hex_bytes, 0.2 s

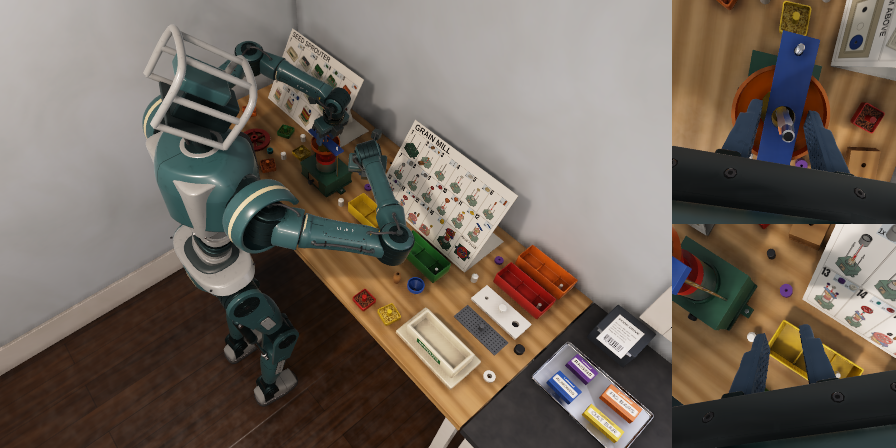R 96 1172 1103, 5 88 48, 99 0 -11, 31. L -38 1174 1260, -20 95 24, 78 1 62, 43. Base. Camera 1371, 0 79 61, 100 0 0

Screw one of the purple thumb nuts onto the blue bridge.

800800800800800800B708008008008008008008FB800800800
